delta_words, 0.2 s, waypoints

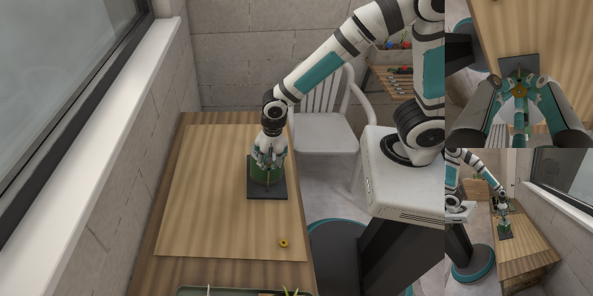R 120 705 625, 0 100 0, -42 0 91, 23, tips 0 -19 147, 19 -6 146, 12 16 147, -11 16 147, -19 -6 147. Base. Camera 903, -5 70 71, 100 6 0

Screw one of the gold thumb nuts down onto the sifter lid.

R right 0 cw 26 close 15t500514493i483504490m486487489r511484489l520504489 B500500500
